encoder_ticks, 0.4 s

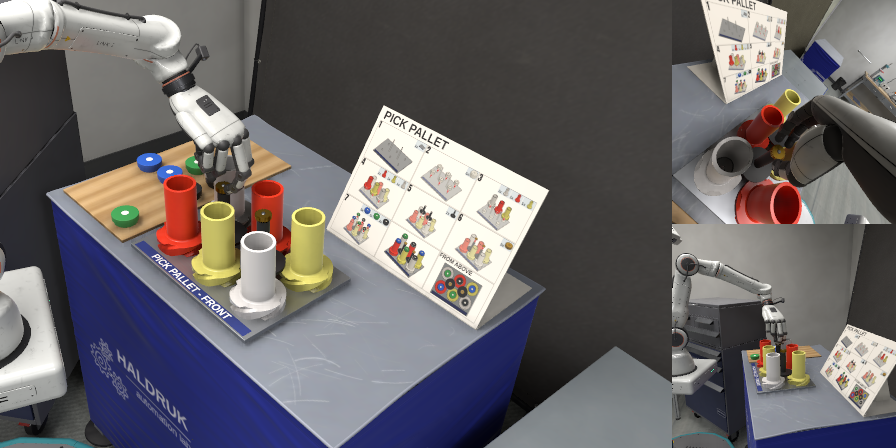R joints -34 9 106 -64 84 82, 553 169 180, 1 0 -100, 55 -84 1, 32, tips 18 39 176, 34 92 178, 7 93 178, -14 60 81, -31 58 73. Torso joints 462. Base. Camera 166 -1123 1053, 36 72 -59, 91 -41 6
1662,2145,3255,1318,3002,2983,32,18,39,176,34,92,178,7,93,178,-14,60,81,-31,58,73,462,0,0,2048

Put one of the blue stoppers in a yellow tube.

1662,2135,3234,1313,3035,2949,36,20,38,176,34,95,178,8,95,178,-14,56,90,-30,56,83,462,0,0,2048
